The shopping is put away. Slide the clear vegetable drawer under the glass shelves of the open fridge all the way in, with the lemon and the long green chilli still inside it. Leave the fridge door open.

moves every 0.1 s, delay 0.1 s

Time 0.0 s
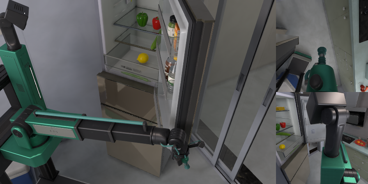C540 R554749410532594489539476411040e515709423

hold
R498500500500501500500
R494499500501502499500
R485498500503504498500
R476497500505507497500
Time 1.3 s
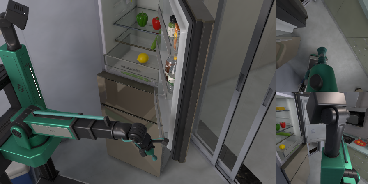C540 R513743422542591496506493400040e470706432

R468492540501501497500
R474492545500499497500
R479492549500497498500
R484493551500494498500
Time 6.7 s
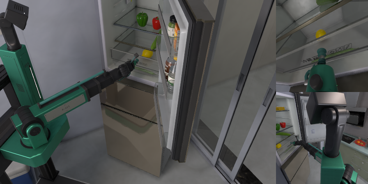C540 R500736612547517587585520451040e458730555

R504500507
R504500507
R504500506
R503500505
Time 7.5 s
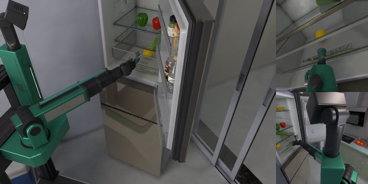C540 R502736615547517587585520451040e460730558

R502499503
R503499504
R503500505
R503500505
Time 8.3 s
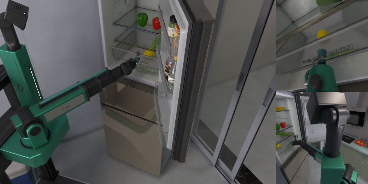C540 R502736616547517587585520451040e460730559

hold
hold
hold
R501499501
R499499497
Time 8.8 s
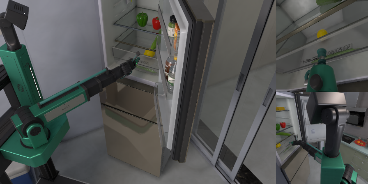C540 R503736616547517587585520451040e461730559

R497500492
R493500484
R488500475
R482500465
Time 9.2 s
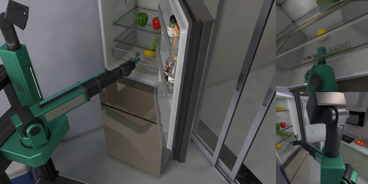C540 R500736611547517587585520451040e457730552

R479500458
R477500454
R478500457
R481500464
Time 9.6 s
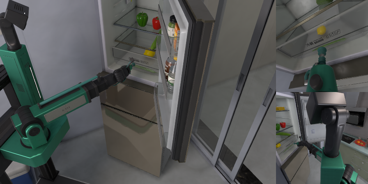C540 R491736593547517587585520451040e446730535

R485500470
R490499480
R495499488
R498500495
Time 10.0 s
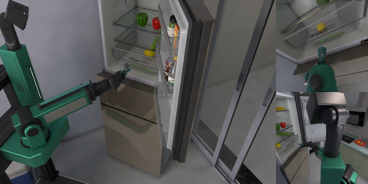C540 R484736582547517587585520451040e440730527

hold
hold
R500500500
hold
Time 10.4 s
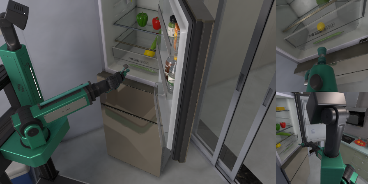C540 R484736581547517587585520451040e440731526

hold
hold
hold
hold
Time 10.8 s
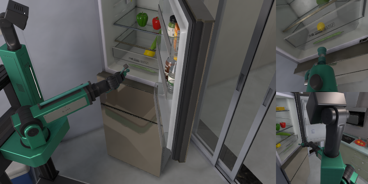C540 R484736581547517587585520451040e440731526

hold
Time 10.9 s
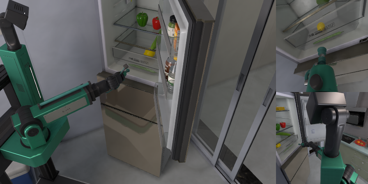C540 R484736581547517587585520451040e440731526

hold
hold
hold
hold
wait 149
done
